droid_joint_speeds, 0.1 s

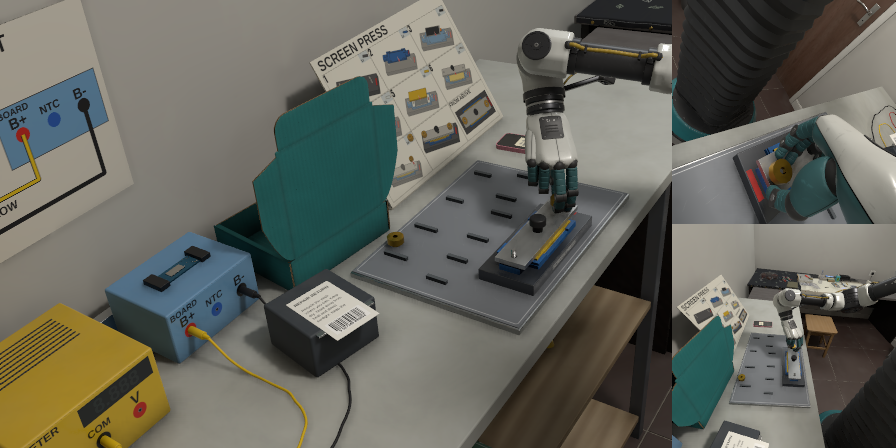R joints 12 44 83 79 -107 -102, 349 -411 69, 1 0 -100, -26 96 0, 32, tips 15 23 124, 23 70 125, 6 70 125, -10 40 66, -21 39 59. Torso joints 444. Base. Camera 280 760 771, 31 -79 -53, -95 -29 -12

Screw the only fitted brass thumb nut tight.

[0.00, 0.00, 0.00, 0.00, 0.00, 0.00, 0.72, 0.005, 0.041, 0.002, 0.001, -0.014, -0.007, 0.000, -0.046, -0.001, 0.001, 0.000, 0.014, 0.000, 0.000, 0.000, 0.000, 0.000, 0.000, 0.00]
